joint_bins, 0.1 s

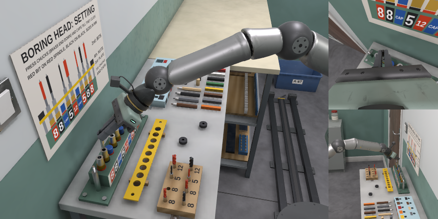R joints -14 57 10 53 7 22 -20, 842 299 982, 66 38 -64, 50 -87 0, 6. Torso joints 481. Base. Camera 527 861 1515, 19 -79 -59, -97 -22 -2

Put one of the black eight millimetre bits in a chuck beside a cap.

128 128 128 130 128 127 128 0 128 128 128 128
